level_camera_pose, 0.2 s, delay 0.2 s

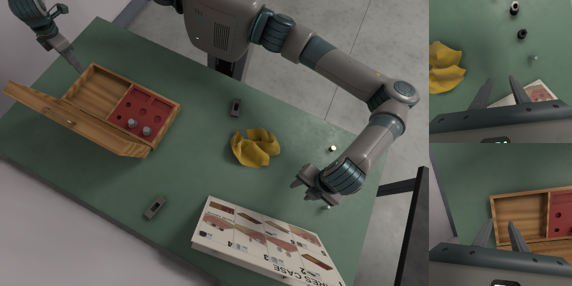R -514 771 590, 0 100 0, 74 0 -67, 44. L 332 795 110, -1 100 1, 74 1 -67, 50. Base. Camera 900, 4 94 33, 100 -4 0
R372693398500600500574500433044 L583699278499600501574501433050 B500500500

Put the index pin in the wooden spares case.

R372693397 L611699266501600500574500433050
